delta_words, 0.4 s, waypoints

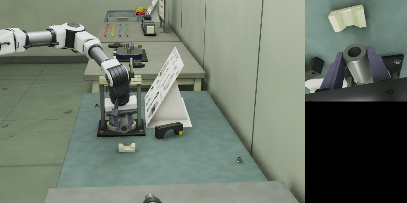R -104 556 1465, 6 94 35, -99 9 -7, 35. Base. Camera 641, 0 30 95, 100 0 0

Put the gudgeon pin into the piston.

R left 17 down 5 away 88 tipaway 1 tipright 7 close 35 B500500500
